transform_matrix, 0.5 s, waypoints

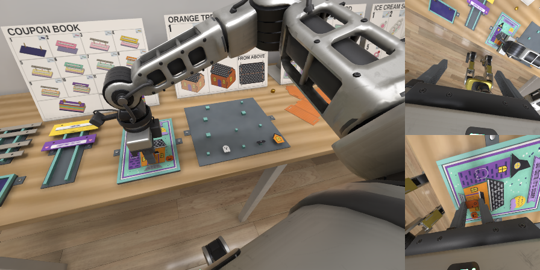R 406 -26 36, 0 0 -100, 97 -23 0, 28. L 362 178 454, 0 0 -100, 0 -100 0, 110. Base. Head -27 48. Camera 110 -36 406, 59 -30 -75, -46 -89 0
right matrix: 0.229 0.973 -0.002 0.406 0.973 -0.229 0.001 -0.026 0.000 -0.002 -1.000 0.036; gripper: 0.028
left matrix: 1.000 0.001 0.000 0.362 0.001 -1.000 0.000 0.178 0.000 0.000 -1.000 0.454; gripper: 0.110
base: 0.000 0.000 0.000
head: -0.474 0.841

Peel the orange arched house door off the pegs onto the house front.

right matrix: 0.229 0.973 -0.002 0.407 0.973 -0.229 0.001 -0.026 0.000 -0.002 -1.000 0.019; gripper: 0.043
left matrix: 1.000 0.001 0.000 0.362 0.001 -1.000 -0.001 0.178 0.000 0.001 -1.000 0.453
